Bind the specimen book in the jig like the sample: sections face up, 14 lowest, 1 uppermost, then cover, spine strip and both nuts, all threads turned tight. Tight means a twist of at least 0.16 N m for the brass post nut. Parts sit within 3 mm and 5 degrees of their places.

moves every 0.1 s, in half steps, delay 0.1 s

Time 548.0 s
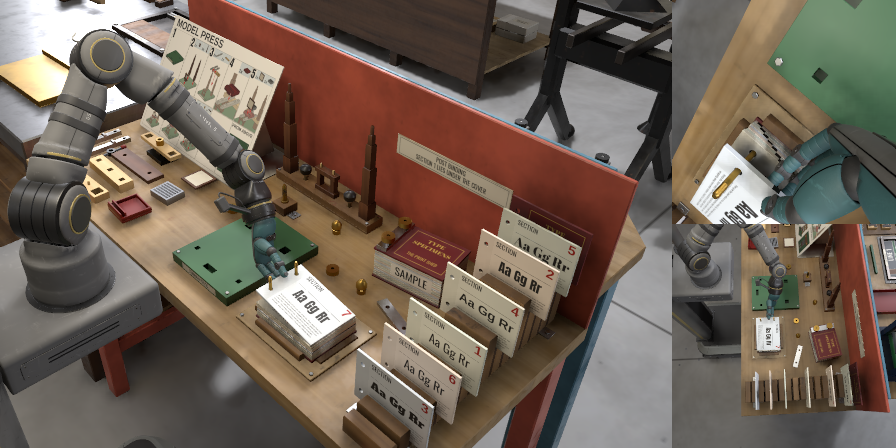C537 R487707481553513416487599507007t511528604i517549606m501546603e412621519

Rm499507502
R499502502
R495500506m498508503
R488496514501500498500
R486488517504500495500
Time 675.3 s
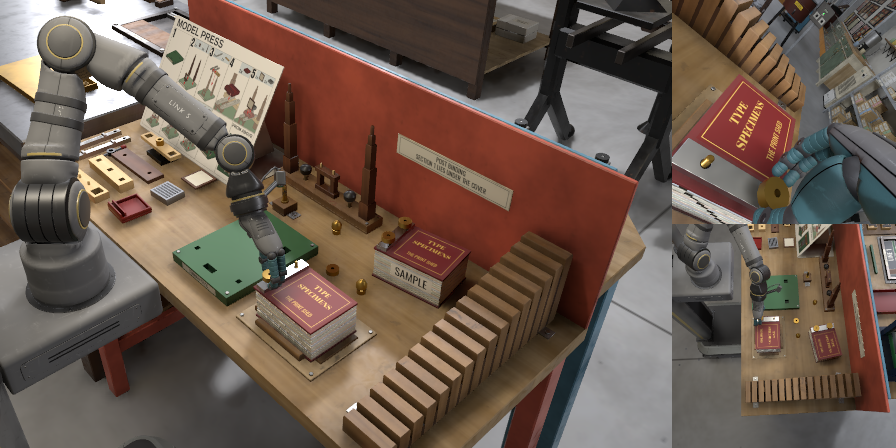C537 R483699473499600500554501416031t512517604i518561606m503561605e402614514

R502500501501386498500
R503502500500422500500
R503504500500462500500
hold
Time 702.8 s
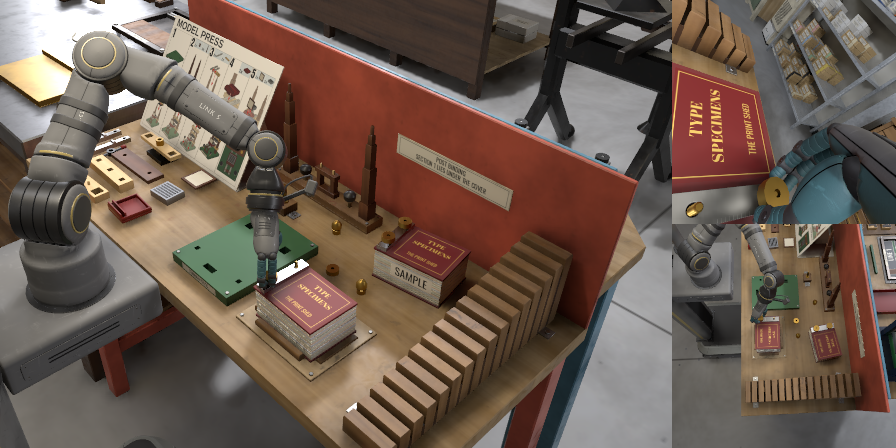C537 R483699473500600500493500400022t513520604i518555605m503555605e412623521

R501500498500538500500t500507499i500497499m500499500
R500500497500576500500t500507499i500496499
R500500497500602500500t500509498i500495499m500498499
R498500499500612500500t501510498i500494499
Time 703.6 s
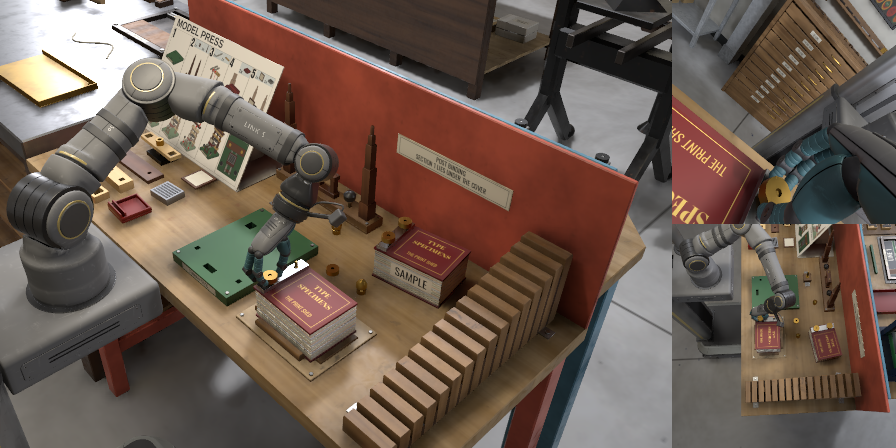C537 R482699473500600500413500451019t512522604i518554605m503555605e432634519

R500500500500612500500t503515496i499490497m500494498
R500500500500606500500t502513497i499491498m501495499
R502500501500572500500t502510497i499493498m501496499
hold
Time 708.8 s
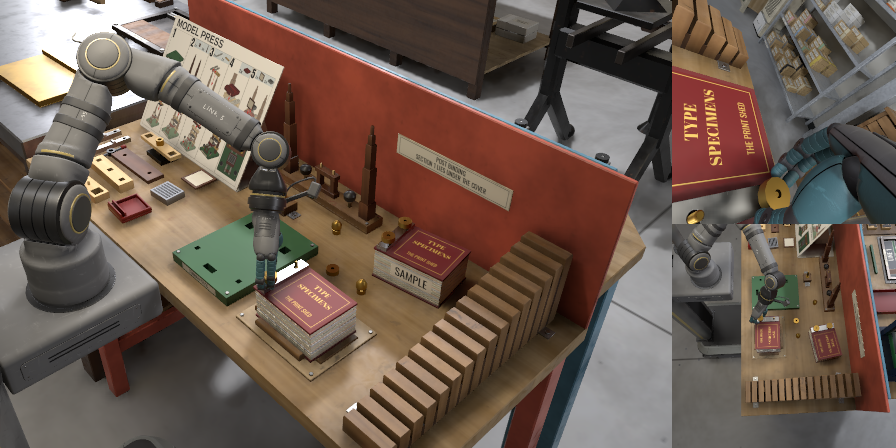C537 R483700473500600500486500401029t511517604i518559605m504560605e414624521

R497500503t502504501i499495500m499495500
Rt501504501i500495500m500495500
Rt501499501i500496500m500495500
Rt501505499i500495499m500499500
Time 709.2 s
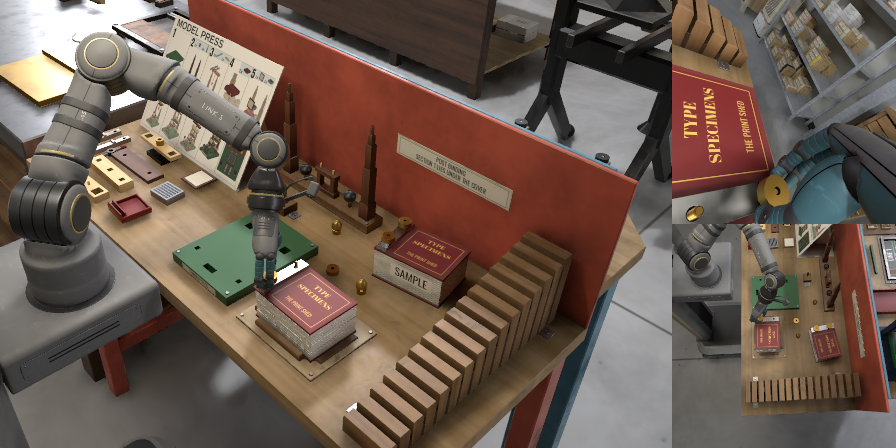C537 R482700473500600500486500401023t512520605i518556606m503555605e413624521

Rt502517495i499489496m500496498
Rt503527490i499483493m500493496
Rt503528489i499481492
R500498500t503525491i499481493m501493498
Rt504526490i499480492
Rt504524491i499481493
Rt504518494i500485495m500495498
Rt504517495i500486495
R500498500t503516495m500496498
R500498500i498487496
Rt503515496i498488496
Rm500496499
Rt503517495i499486495
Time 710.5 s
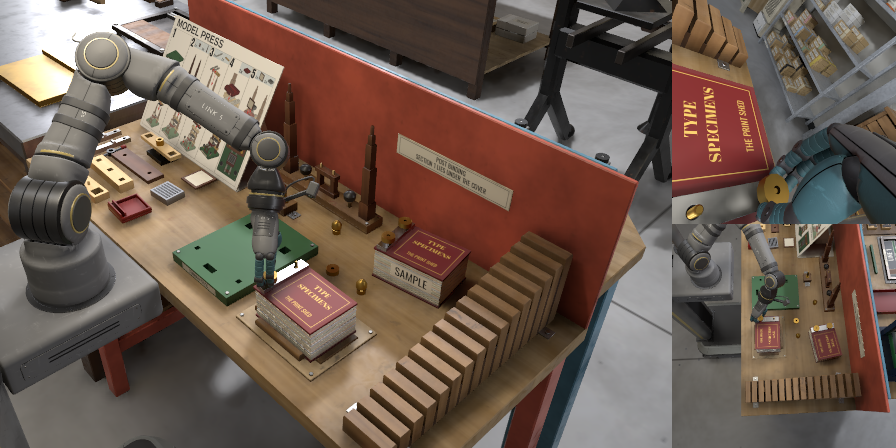C537 R482700473500600500486500401019t512522604i518554605m503553605e413624521

Rt503520493i499484494m500495498
Rt504522493i499483494m500494498
R500498500500508500500t504523492
R500498500500520500500
R500498500500532500500
R500498500500538500500
R499498502502540501500t506521493
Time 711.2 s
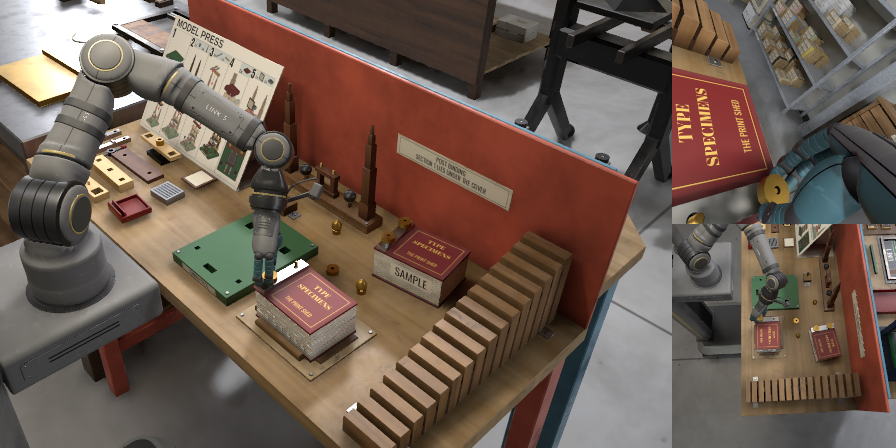C537 R482700473500600500477500403018t510523604i518554605m503553605e415625522

R499498502502540501500
R497498500502540501500t506520494i498485495
R497498500500540500500t505519494i498486495
R496498502500540500500t505518494m501494497
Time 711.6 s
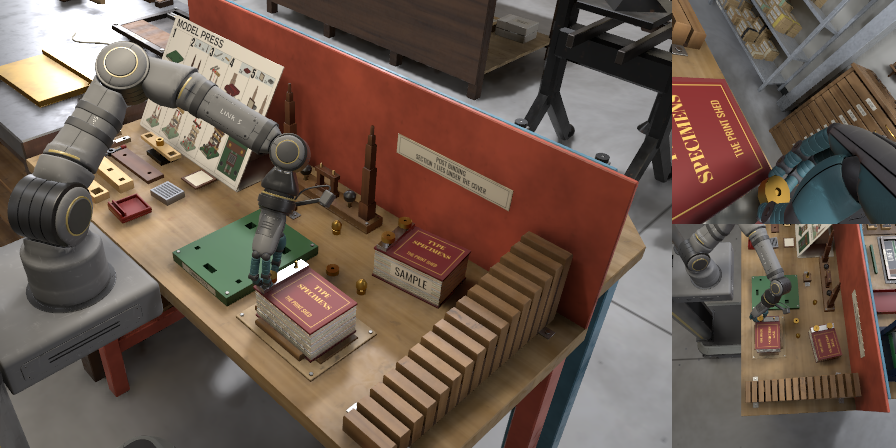C537 R482699473500600500454500411018t511523604i518553605m503554605e421628522

R496498502500540500500i499487495
R496498505500536500500t505517495e527520496
R496498505500532500500t506519494i499486495m500493497
R496498505502526501500t507521493i498486495m500492497
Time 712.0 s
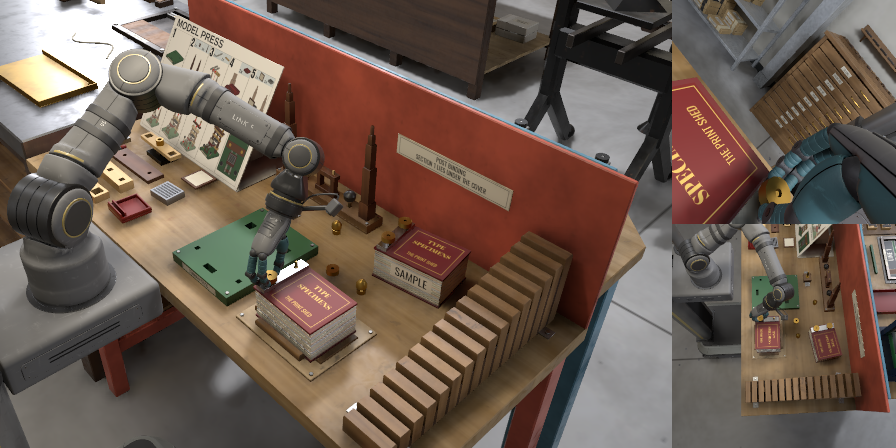C537 R482699473500600500433500426018t510523604i519553605m504554605e427632521

R497498503502522501500i497485494
R496498502502516501500
hold
R495498503500504500500
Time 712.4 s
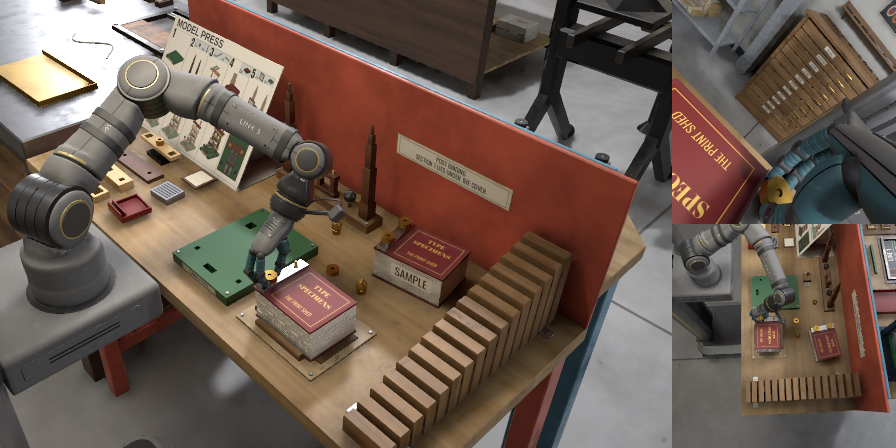C537 R482699473500600500425500434018t510523604i519553605m503554605e429633520

hold
hold
R496498505500514500500t509521493i498486495m501493497
R496498505500528500500
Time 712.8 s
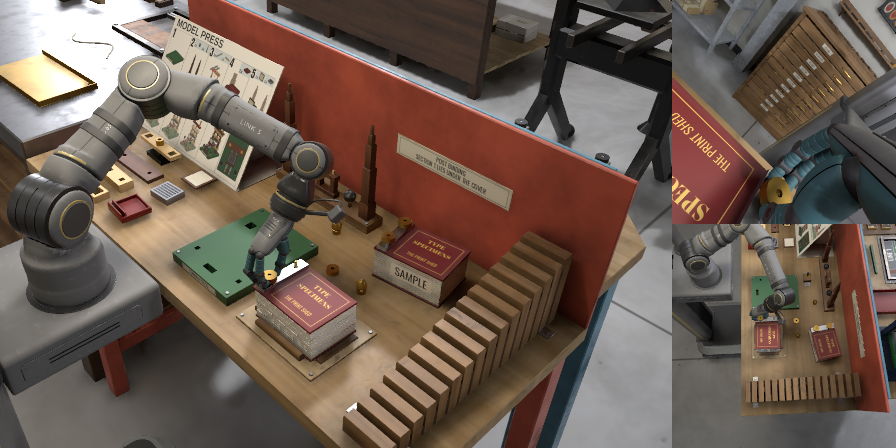C537 R482699473500600500424500435018t510523604i519553605m503554605e429633520

R496498505500536500500
R499500502500534500500t507518494i499486495m500497499
R500500500500522500500t507520493i499485494
hold
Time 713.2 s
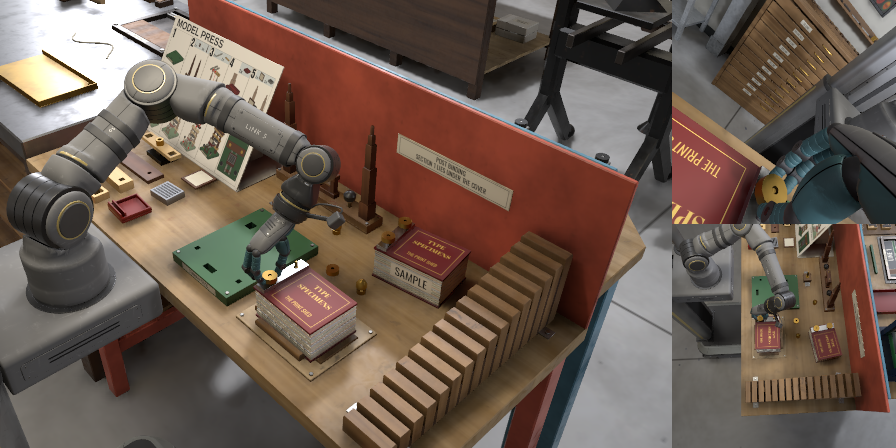C537 R482699474500600500412500452017t512523604i518554605m504552604e432635518

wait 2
Rt504510498i499492498m500499500
Rt500499500i500499500m500499500
Ri500501500m500501500
Rt501499500i500502500m500502500
Rt501499500i500502500m500503500
Rt501498500i500503500m500503500
Rt501494500i499506500m500507500
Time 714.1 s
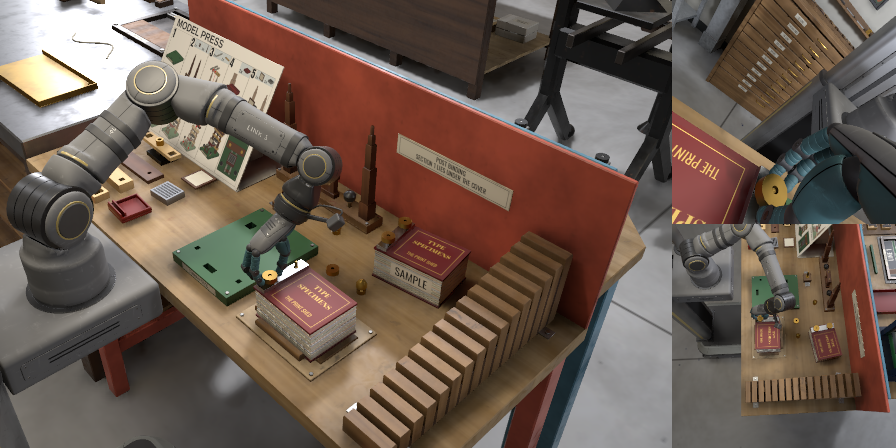C537 R482699474500600500411500454023t511520604i519556606m504554604e433635518

Rt501495500
Rt501498500m500505501
hold
hold
Rm500501500
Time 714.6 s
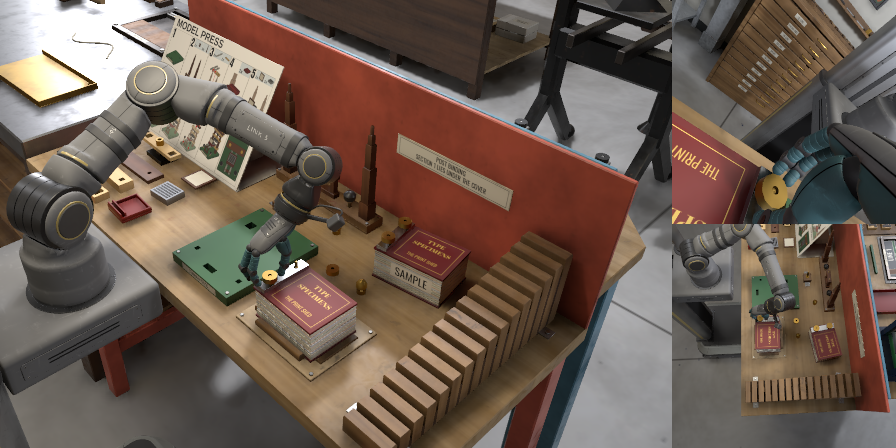C537 R482699474500600500411500454033t512516604i518562606m504562605e433635518

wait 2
R503498497500492500500t501501500i500499500m500499500
R504498495500476500500
R504500495500440500500
R503500497500406500500t500501500
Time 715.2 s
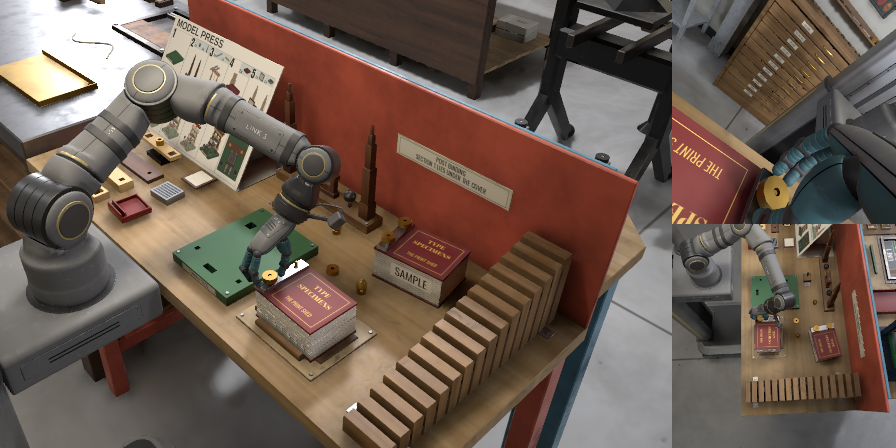C537 R482699473500600500416500446032t513517604i518561606m504561605e433635518

R501500498500382500500
R500498500500374500500
R502498501500374500500
R502498501499380502500
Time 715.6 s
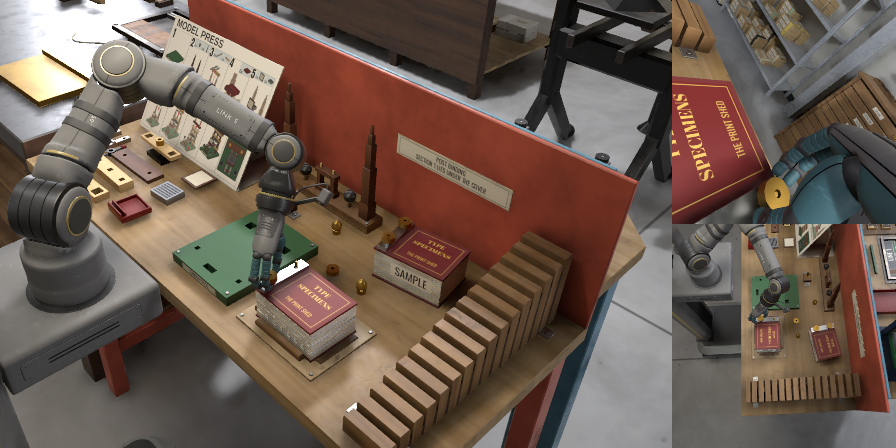C537 R482699473500600501472501404031t513517604i518561606m504561605e419627522

R502500501499418502500
R500502500500460500500
hold
hold
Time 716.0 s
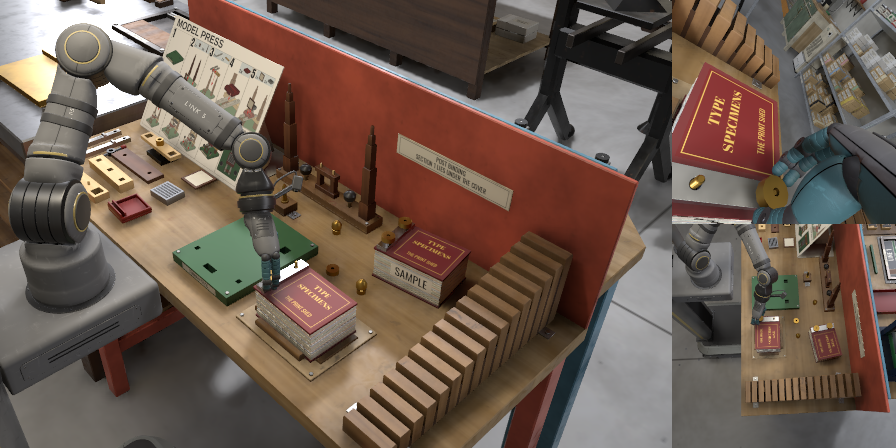C537 R482699473500600500518500402031t513517604i518561606m504561605e407619518

hold
R502498501t500502500i500496500m500497500
R500498503t500504500i500494500m500495500
Rt500504500i500494500m500495500
R500500500t500504500i500494500m500495500
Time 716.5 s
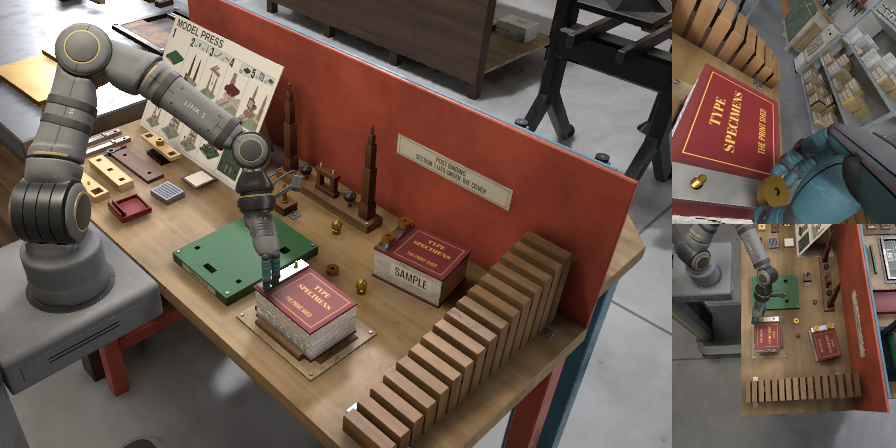C537 R482699473500600500518500402025t513520604i518557606m504558605e407619518

Rt500504500i499499499m500495500
Rt500504499i499495498m500499499
Rt501515496i499488496m500496498
Rt502520493i499484495m500495497
Rm500494498
Rt502521493i499484495m500493498
hold
R500500500500502500500t502524491i499481493m501492497
R500500500500514500500t502527489i499480492
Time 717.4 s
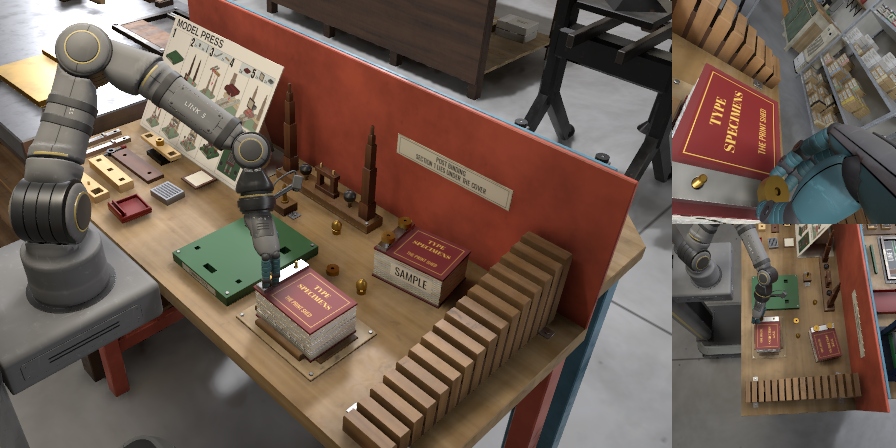C537 R482699473500600500518500402018t513523604i518555605m503554605e407619518

R500500500500526500500t502526490i499481493
R500500500500536500500t502525491i499482493
R500500500500538500500t503521492i498484494m500493497
R497500500500538500500t504517495i498488496m500495498
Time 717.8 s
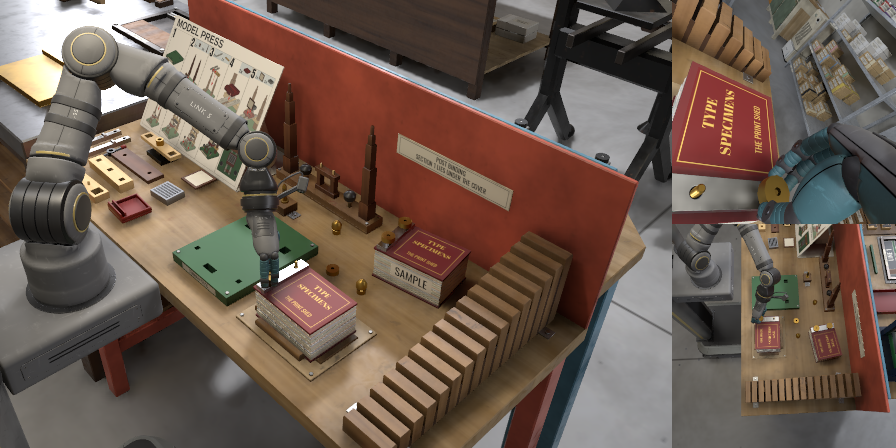C537 R482699473500600500505500400018t511523604i519554605m504554605e409621520

R497500500500538500500t505515495
R500500500500540500500t506517495i498487496
R500500500500540500500t505514496i498488496m500497499
R500500500500540500500t506517495i498486496m500496499
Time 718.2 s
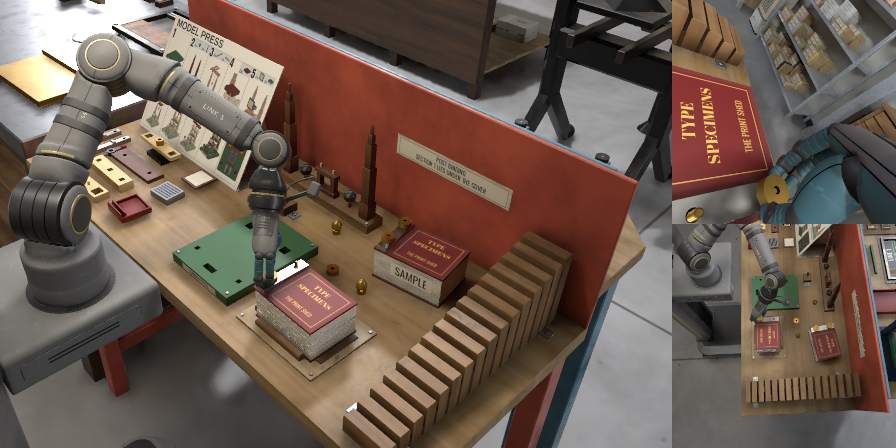C537 R482699473500600500481500402017t510524604i519554605m503553604e414625522

R500500500500538500500t508519494i499485495
R502500501502534501500t509521493i499484494m500495498
R502500501502528501500t510520493
R502498501500522500500t511519494
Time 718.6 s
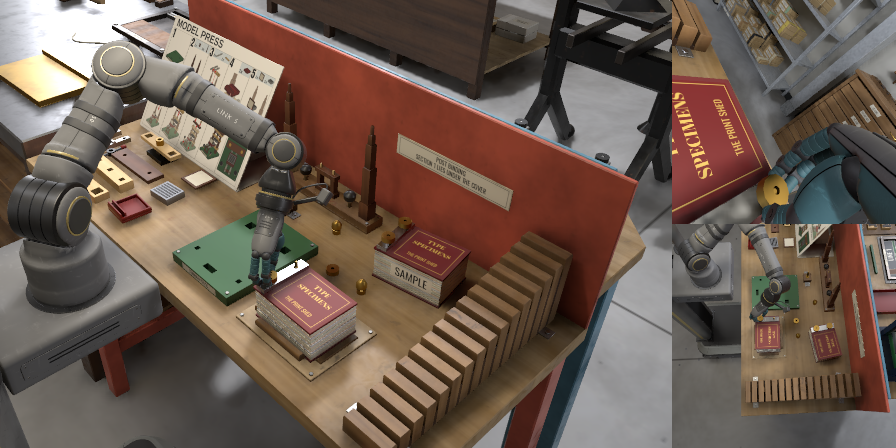C537 R482699473500600500458500409016t508524603i519554606m503553605e420628522

R502498501500518500500i497486495
R503498500500512500500
Rt513517494m501496498
Rt514517495i498486495m501497499
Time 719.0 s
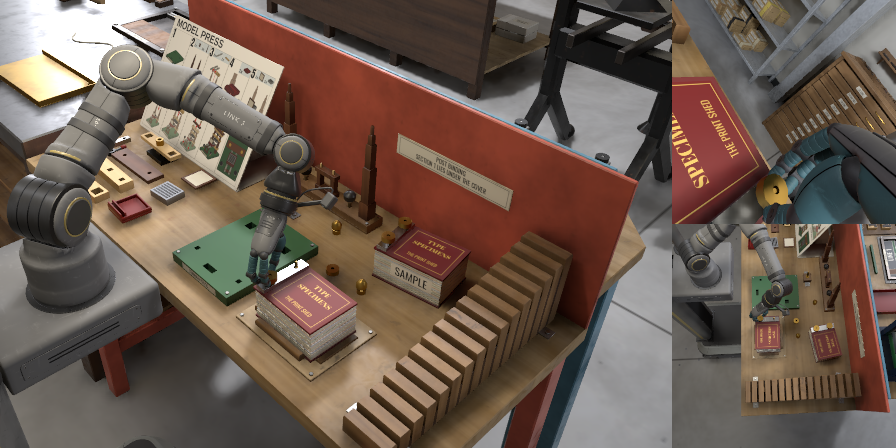C537 R482699474500600500448500415016t507525603i519554606m503553604e422630522

Rt514516495
Rt515516495
Rt511512497i499490497m500498499
Rt504504499i499496499m500499499
Rt499500500i500501500m500501500
Rt500499500m500501500
R500500500t501498500i500502500m500502500
Rt501498500i500502500m500502500
Rt502494500i499506500m500506500
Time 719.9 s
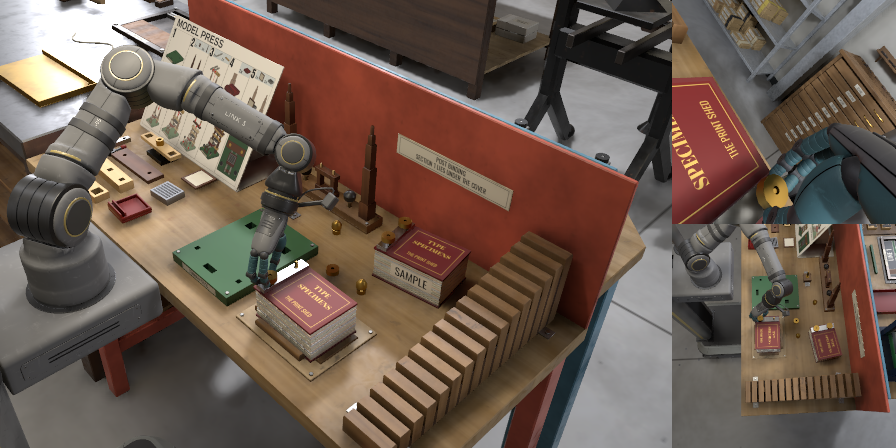C537 R482699474500600500447500415021t506522604i519557606m503555605e423630522

Rt504494500m500506500
Rt504496500
Rt504499501
Ri500500499
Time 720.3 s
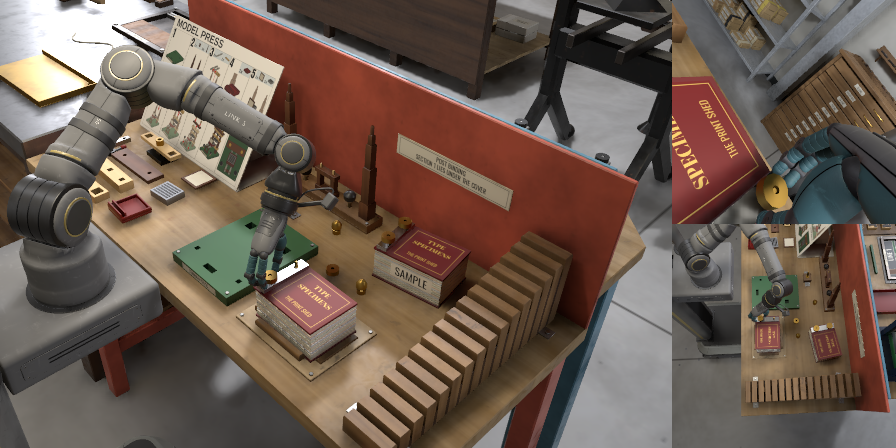C537 R482699474500600500447500415032t510517604i518562606m503561605e423630522

hold
Rt501500500
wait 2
R503500497500490500500t500502500
R504500495500478500500t501507499i500497500m500499500
R503500497500464500500t500501500i499500500m501500500
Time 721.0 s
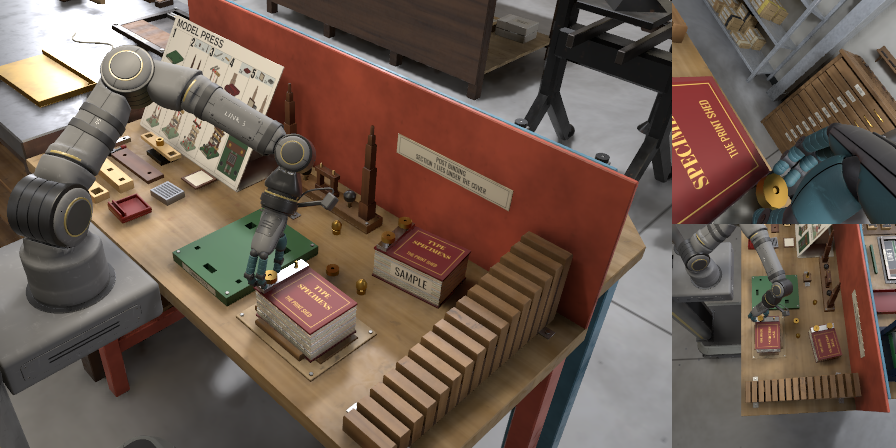C537 R482699473500600500448500414032t513517604i518562605m503562605e422629522

R501498498500456500500t500505499i500497500m500498500e466486506
R500498500500466500500t500497500i500500501m500500501
hold
R501500498t499497501i500501500
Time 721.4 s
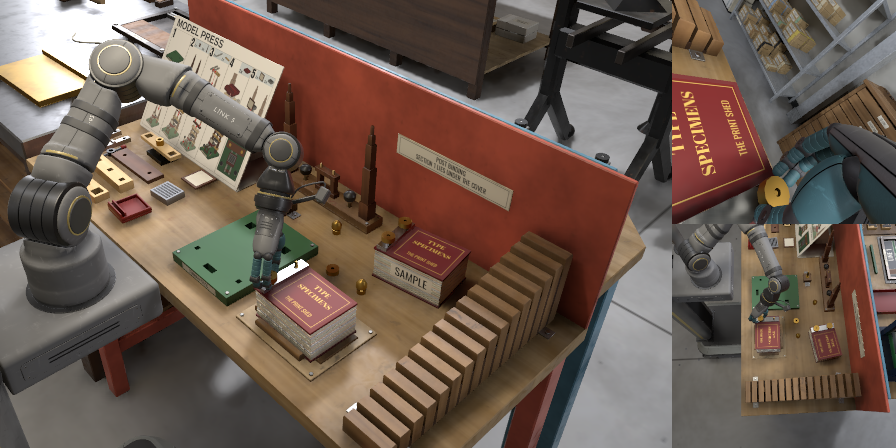C537 R482699473500600500470500405028t513519604i518560605m503561605e417627522

hold
Rt500500501
Rt500501500
hold
R499500502t500507499i500495500m500494499
hold
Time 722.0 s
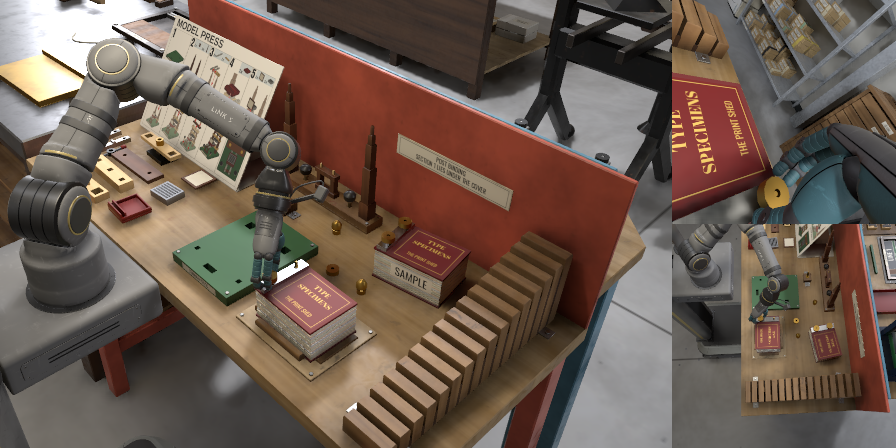C537 R482699473500600500471500404031t513517605i518561605m503561606e417627522

R497500503i500495500m500494500
Rt500499500i500495500m500495500
Rt500505499i500497499m500499500
Rt501516496i499491497m500497498
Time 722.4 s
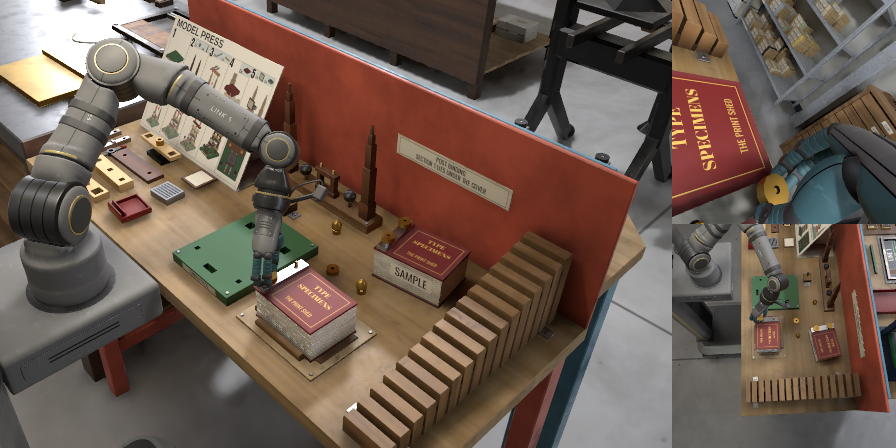C537 R482699473500600500471500404022t513520605i518556606m503554605e416627523

Rt503527490i499485494m500494496
Rt503528489i499483494m500493497
Rt504528489i499481493m501492497
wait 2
Rt504521492i499486495m500495498
R501498498500508500500t504517494i500488496m500496499
R500498500500520500500t504517495
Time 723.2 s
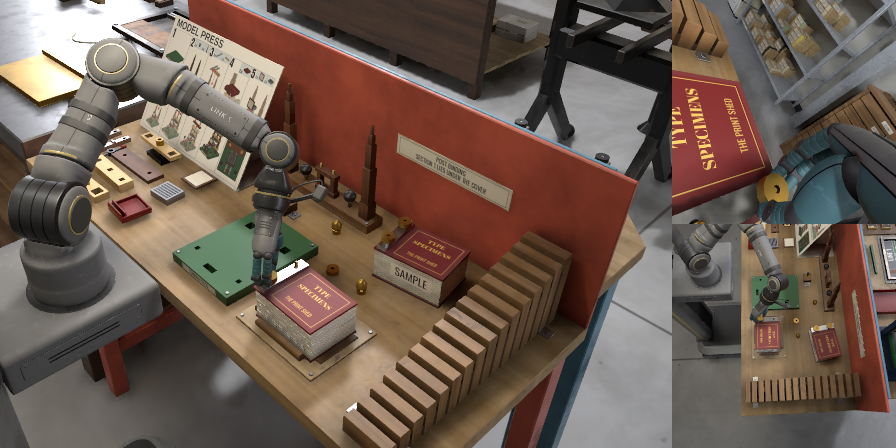C537 R482699474500600500471500404018t512524604i517555605m504553604e417627523

R500498500500532500500t504519494i500487496
R500498500500538500500t504522492i499486495m500494497
R501500498500540500500t505524491i498484494
R500498500500540500500t507523492i498485495
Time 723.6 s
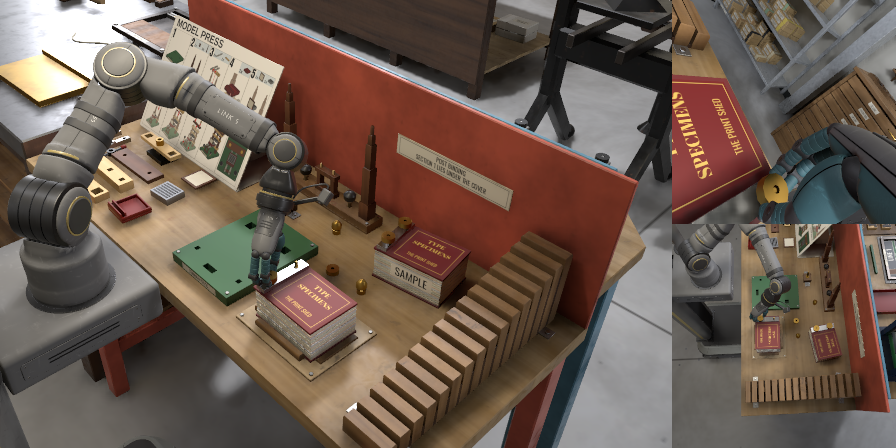C537 R482699474500600500453500411018t510524604i519555605m503554605e421630522

R500498500500538500500t509524491i498484494m500493497
R498498499500538500500
R498498499500540500500t511524491
R498498499502540501500t513523491m501494498
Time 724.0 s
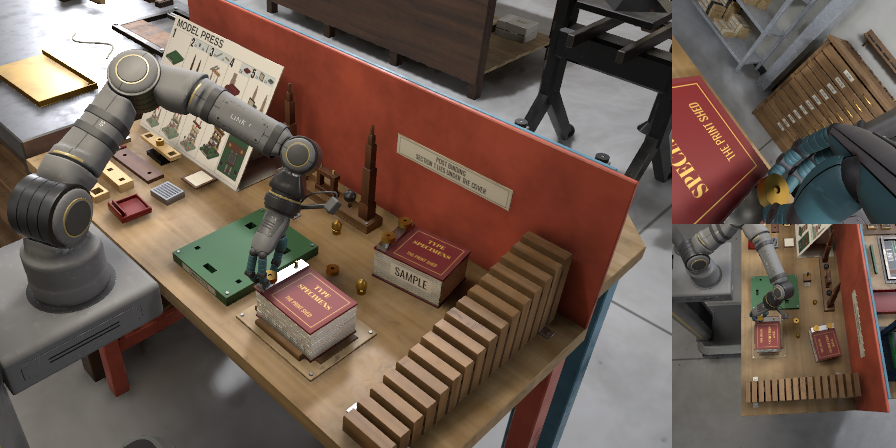C537 R482699474500600500436500423016t507525603i520555605m503553604e425632521

R498498499502538501500
R497498500502532501500t514522492i497485495m501495499
R496498502500526500500t509521492i497486495m501494498
R496500502500520500500
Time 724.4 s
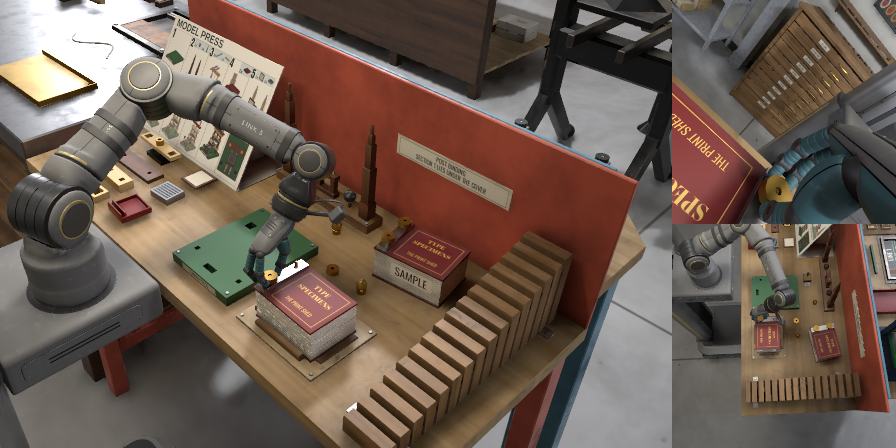C537 R482699473500600500421500439017t511524604i520554605m503554605e431634519

R498500499500516500500t508521493i497486495m500496498
Rt508520493
Ri498487496m500497499
hold
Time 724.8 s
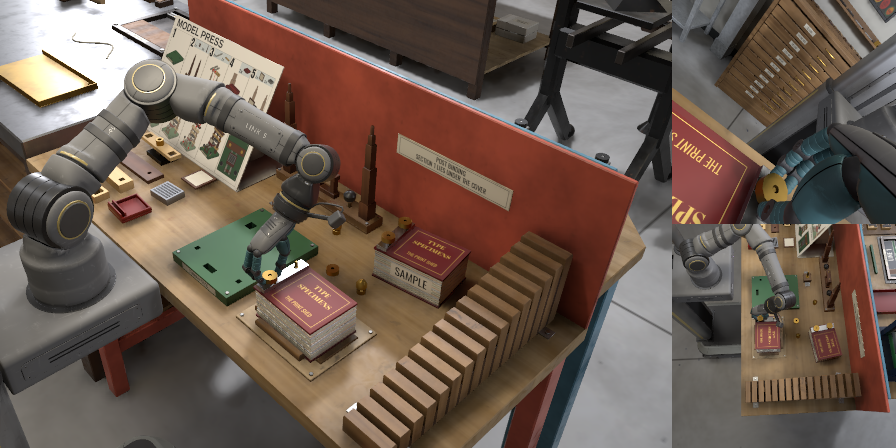C537 R482699474500600500415500448017t512523604i518555605m503552604e432635518

hold
Rt504510497i500493498m500499499
Rt500499500i500499500m500499500
Ri500501500m500501500
Rt501499500i499502500m500502500
Rt501499500i500503500m500503500
Rt501498500i500503500m500503500
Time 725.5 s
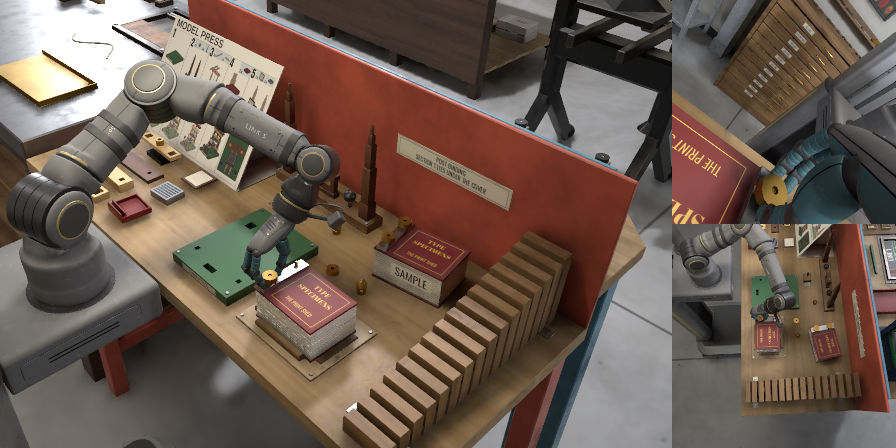C537 R482699474500600500415500448021t511521604i518556605m503553604e432635518

Rt501495500i500505500m500507501
Rt501495500
Rt501497500m500505500
hold
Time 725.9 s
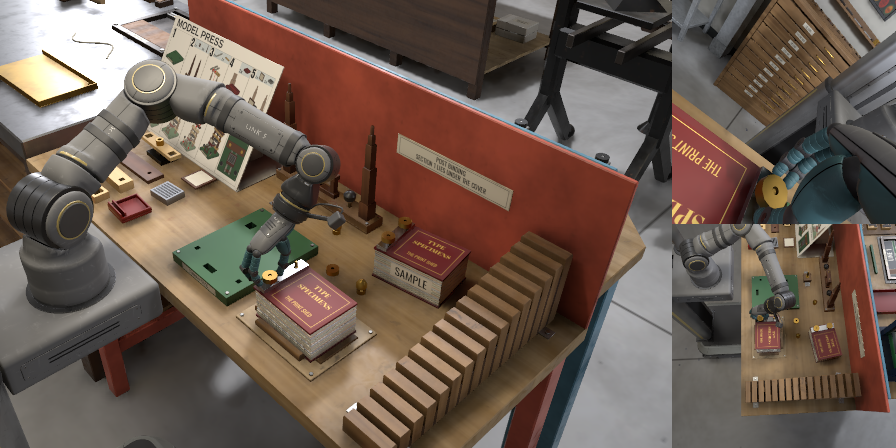C537 R482699474500600500415500448031t512517604i518561605m503559605e432635518

Rt500501500m500501500
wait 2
R503500497500490500500t500503500i500498500
R504500495500476500500t500501500i500499500
R504498495500446500500
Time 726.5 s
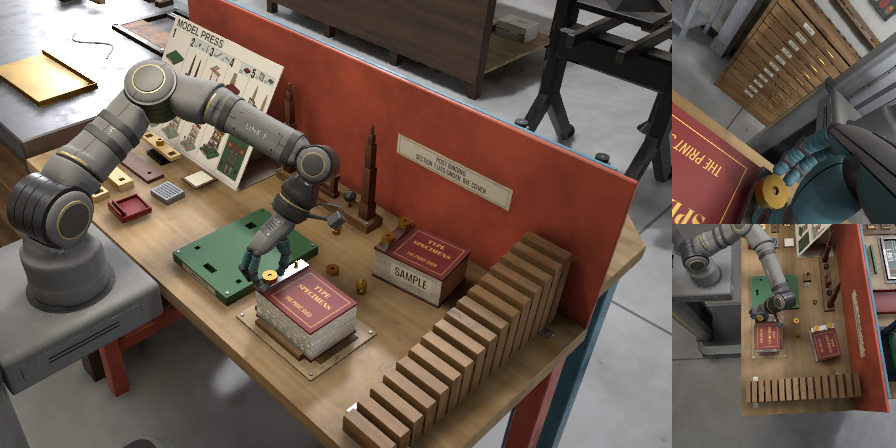C537 R482699474500600500415500447032t513517604i517562605m503562605e432635518

R501498498500418500500
R500498500500398500500
R500500500500392500500
R501500498498390499500
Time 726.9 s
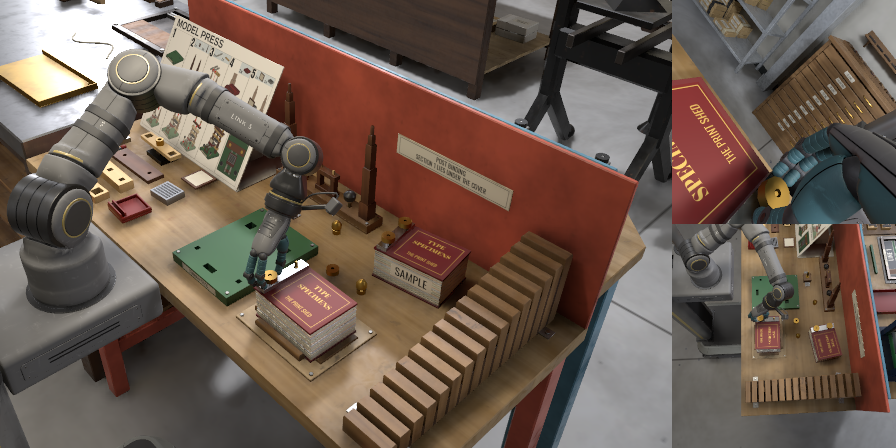C537 R482699473500600501446500416031t513518604i517561605m503562605e423630521

R502500501498396499500
R502500501500428500500
R502500501500466500500
hold
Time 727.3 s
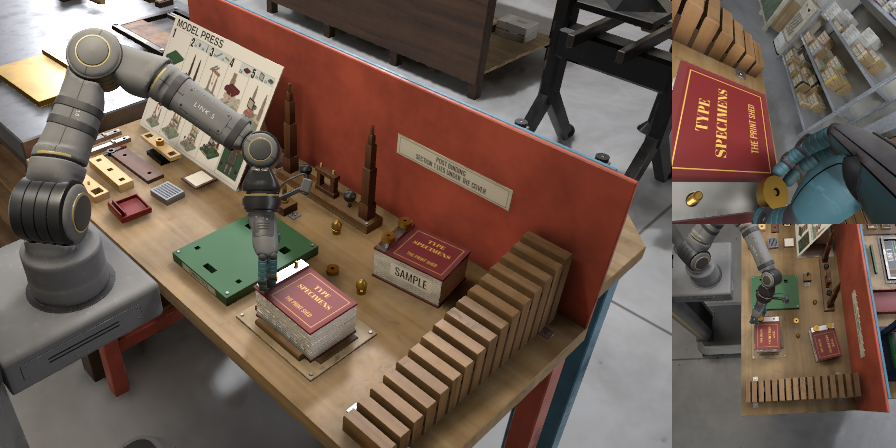C537 R482699473500600500506500400031t513518604i517561605m503562605e409621520

hold
hold
Rt500502500i500497500m500498500
Rt500504500i500495500m500495500
R500498500t500504500i500495500
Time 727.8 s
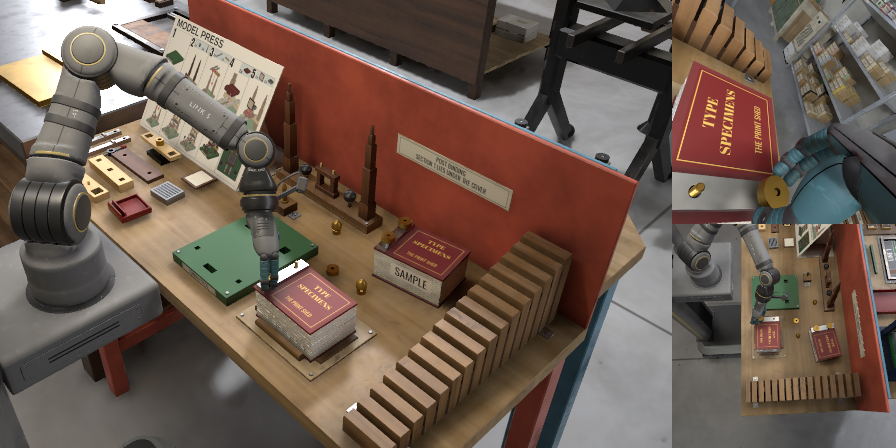C537 R482699473500600500509500400030t513518604i517560605m503561605e409621520

Rt500504500i500495500m500495500
Rt500499500i500497500m500495500
Rt499500500i500499500m500498500
Rt501511498i500492498m500498499
